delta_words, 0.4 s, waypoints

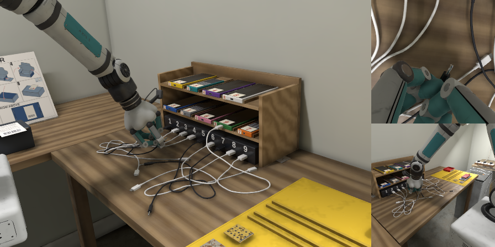R -113 428 1002, 38 91 15, -8 19 -98, 7, tips 0 -1 133, -21 7 90, 11 15 132, 13 4 115, 10 -7 115. Base. Camera 459, -2 34 94, 100 7 0

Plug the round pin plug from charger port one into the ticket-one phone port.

R right 0 open 1t500508493i501499503m498497498r499494495l502506494 B500500500
